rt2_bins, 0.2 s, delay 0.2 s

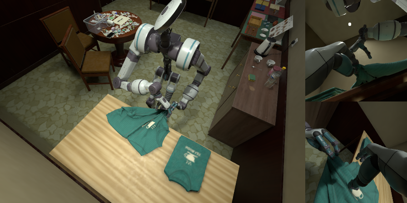R 368 178 919, 29 -1 -96, 4 100 0, 96, tips 21 0 153, 30 116 154, 6 116 154. L 273 214 833, 97 -26 0, 0 1 -100, 0, tips 13 -48 153, 31 -60 153, 4 -66 155. Base. Camera 985 370 2012, -51 -24 -83, -49 87 5

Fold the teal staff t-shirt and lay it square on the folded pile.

0 126 135 124 129 127 128 50 128 128 128 128 128 128 128 128 128 128 128 128 128 128 128 255 128 128 128 128 128 128 128 128 128 128 128 128
